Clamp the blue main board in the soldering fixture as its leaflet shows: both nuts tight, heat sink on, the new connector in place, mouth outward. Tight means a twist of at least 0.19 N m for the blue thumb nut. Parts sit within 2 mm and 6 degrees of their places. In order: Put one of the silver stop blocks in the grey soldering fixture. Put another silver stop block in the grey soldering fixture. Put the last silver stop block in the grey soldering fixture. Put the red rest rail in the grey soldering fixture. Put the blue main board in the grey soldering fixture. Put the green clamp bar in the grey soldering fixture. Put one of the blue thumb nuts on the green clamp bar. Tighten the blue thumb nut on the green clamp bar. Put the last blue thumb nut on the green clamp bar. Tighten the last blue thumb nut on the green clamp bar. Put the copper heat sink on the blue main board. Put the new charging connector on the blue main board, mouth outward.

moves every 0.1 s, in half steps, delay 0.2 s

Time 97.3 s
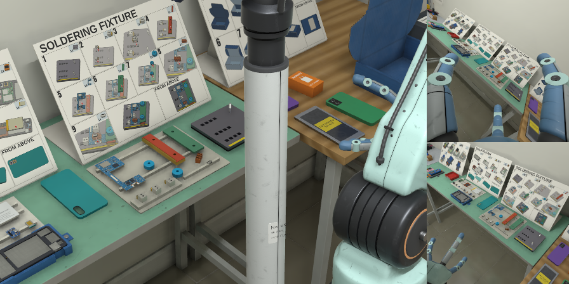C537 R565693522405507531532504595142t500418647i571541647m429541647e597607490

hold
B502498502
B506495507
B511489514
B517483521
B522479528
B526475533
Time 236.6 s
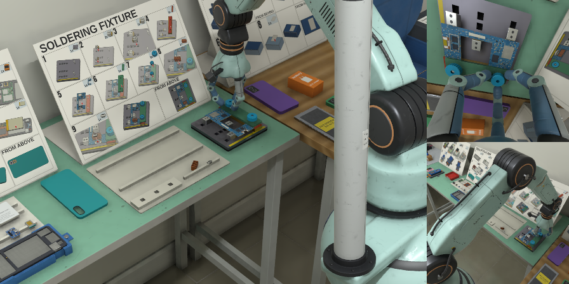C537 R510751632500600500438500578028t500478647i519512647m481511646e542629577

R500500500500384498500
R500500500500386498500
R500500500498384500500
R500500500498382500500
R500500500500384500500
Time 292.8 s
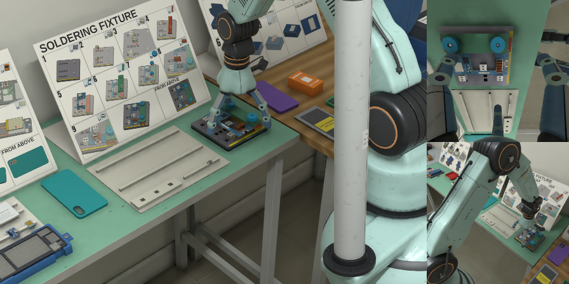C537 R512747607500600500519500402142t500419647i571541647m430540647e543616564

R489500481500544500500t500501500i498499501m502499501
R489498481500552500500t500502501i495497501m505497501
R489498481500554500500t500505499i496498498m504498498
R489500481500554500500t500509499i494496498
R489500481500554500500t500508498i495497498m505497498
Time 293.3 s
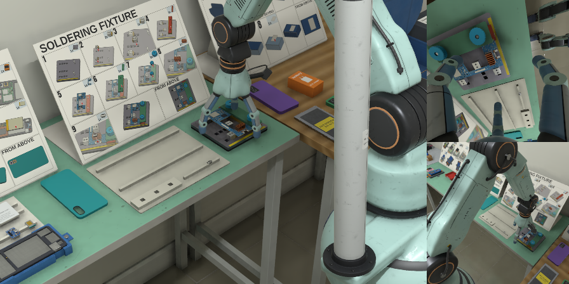C537 R509747602500600500477500403126t500428648i561535649m439535649e542614562

R489500481500552500500t500507499i492495499m508495499
R489500481500552500500t500506500i490495500m510494500
R489500481500554500500t500506500i490494500m510494500
R489500481500554500500t500507500i490494500m510494500
R489502481500554500500t500507500i490494500m510494500
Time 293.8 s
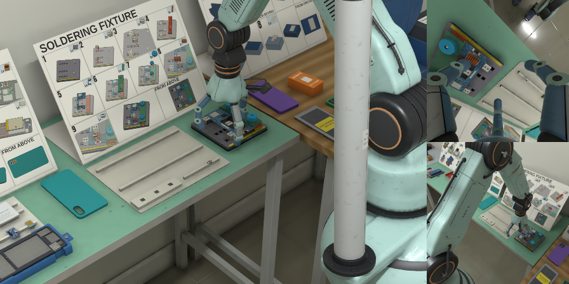C537 R506747596500600500432500427100t500440647i549529647m451528647e540614559

R489500481500554500500t500507500i490494500m510494500
R489500479500554500500t500507500i490494500m510494500
R489500479500554500500t500508500i491495500m509495500
R489500481498552500500t500511500i489494500m511494500
R489500481498552502500t500512500i494497500m506497500
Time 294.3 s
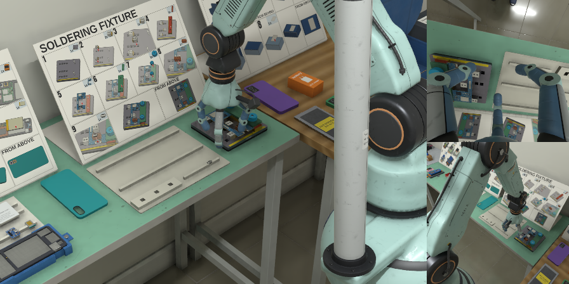C537 R503747591500600501405500470070t500451647i535520647m465520647e539613556

R489500481500554500500t500512500i489494500m511494500
R489500481500554500500t500512500i495497500m505497500
R489500481500554500500t500512500i489493500m511494500
R489500483500552500500t500512500i495497500m505497500
R489504481500552500500t500512500i490494500m510494500
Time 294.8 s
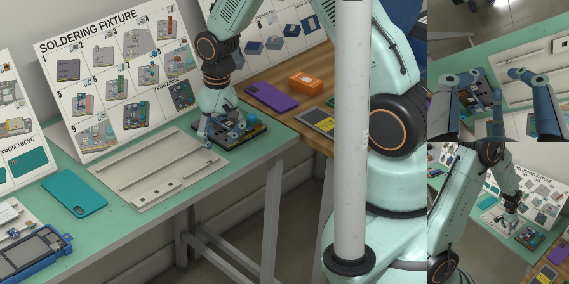C537 R500747585500600500402500521040t500470647i523514647m477514647e537612554

R491506481500552500500t500511500i495497500m505497500
R491510483500554500500t500505500i495497500m505497500
R491512484500552500500i497498499m503499499
R493516488500542500500t500504498i493496497m507496497
R496518492500526500500t500501500i499499500m501499500
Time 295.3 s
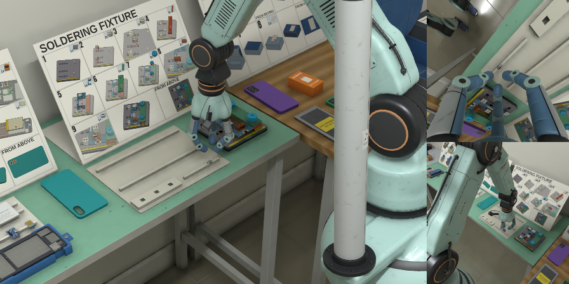C537 R497749580500600500425500566018t500482647i515508647m485509647e535613553

R498514496500512500500t500504499i496498498m504498498
Rt500505498i493496497m506496497
Rt500500501i502501501m498501501
R502500500t500498501
hold
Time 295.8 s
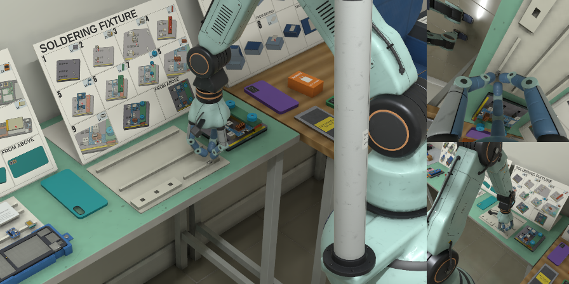C537 R497752579500600500433500575005t500487645i508504644m491505644e533615553

Rm498501501
hold
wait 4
R504510498
R506518494
R504520496
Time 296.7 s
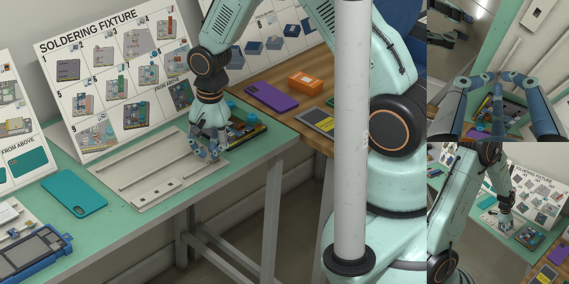C537 R497752579500600501433500575014t500484646i513507647m487508647e533615553

R502516498
R502510500
hold
hold
hold
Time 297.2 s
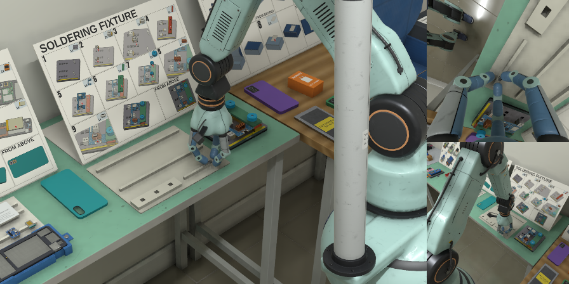C537 R498756578500600500433500575014t500484646i513507647m487508647e531617555

hold
R498502500
R500504500
R500504500
R500504500
R500504500
R500500500
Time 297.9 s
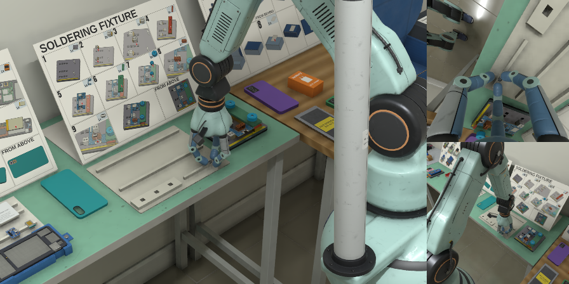C537 R498757578500600501433500575014t500484646i513507647m487507647e531618555

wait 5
Rt500503500i496499500m503498500
Rt500505500i495498500m505498500
Rm505497500
Rt500505500i495497500m505497500
Rt500505500i495497500m505497500
Rt500505500i495497499m506497499
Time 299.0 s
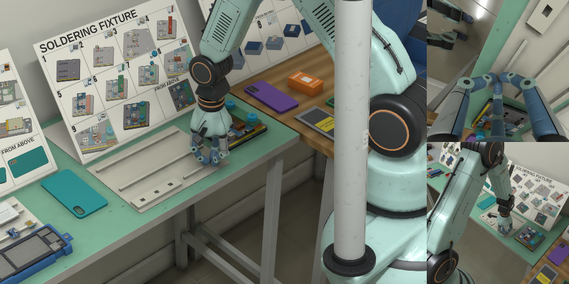C537 R498757578500600501433500575005t500490647i509506647m490505647e531618555

Ri497499499m503499499
Rt500502498i493497496m507497496
Rt500505496i489494493m511495493
Rt500507495i487493491m514493491
hold
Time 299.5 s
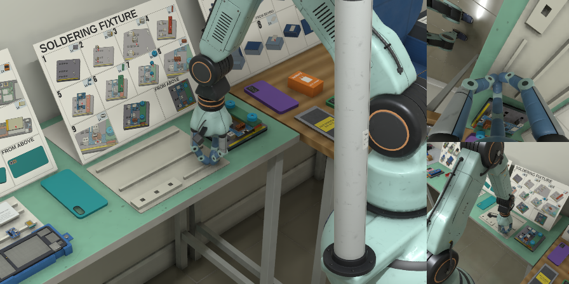C537 R498757579500600501433500575001t500493646i508504647m491504647e531617555

hold
R500500500i487494493
R500498500
R500490500
R500482500
